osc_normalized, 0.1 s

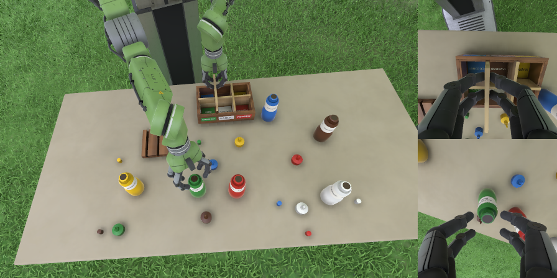R 679 -110 915, 23 6 -97, -27 96 0, 46, tips 18 -31 146, 18 31 147, -18 31 147, -18 -31 146. L 319 82 881, -1 0 -100, 26 97 0, 1, tips 19 8 146, 18 -9 146, -18 -9 146, -18 8 146. Base. Camera 929 -104 1595, -46 10 -88, 31 95 -5

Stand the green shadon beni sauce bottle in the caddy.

[0.000, 0.000, 0.000, 0.000, 0.000, 0.000, 0.26, 0.000, 0.000, 0.000, 0.000, 0.000, 0.000, 0.000, 0.000, 0.000, 0.000, 0.000, 0.000, 0.001, 0.003, -0.027, 0.000, 0.000, 0.000, 1.00, 0.000, 0.000, 0.000, 0.000, 0.000, 0.000, 0.000, 0.000, 0.000, 0.000, 0.000, 0.000, 0.000, 0.000, 0.000]
